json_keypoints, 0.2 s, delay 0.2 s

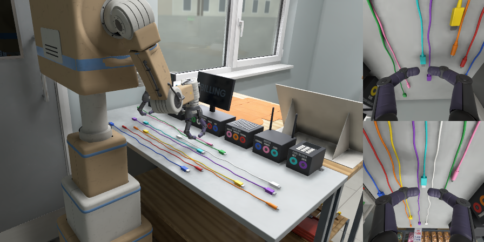R 382 -194 859, 0 -27 -96, 100 -1 1, 14, tips 0 -16 130, 0 15 130. L 381 198 859, 0 26 -96, -100 0 0, 14, tips 0 16 130, 0 -15 130. Base. Camera -408 -992 1373, 61 70 -36, 76 -65 2
{"right": {"points": [381.4, -161.6, 975.1, 364.4, -193.3, 859.4, 398.9, -193.7, 859.6], "thumb": [0.0, -15.6, 130.2], "index": [0.0, 15.4, 130.5]}, "left": {"points": [380.9, 166.5, 974.6, 363.8, 198.2, 858.8, 398.3, 198.3, 858.8], "thumb": [0.0, 16.2, 130.0], "index": [0.0, -14.9, 130.4]}, "base": [0.0, 0.0, 0.000]}

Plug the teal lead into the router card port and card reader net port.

{"right": {"points": [381.3, -161.3, 970.6, 364.7, -192.9, 854.8, 398.6, -193.3, 855.0], "thumb": [0.0, -15.5, 130.3], "index": [0.0, 15.4, 130.3]}, "left": {"points": [382.1, 165.4, 969.4, 364.9, 197.1, 853.6, 399.7, 197.1, 853.7], "thumb": [0.0, 16.5, 130.1], "index": [0.0, -15.1, 130.6]}, "base": [0.1, 0.0, 0.000]}
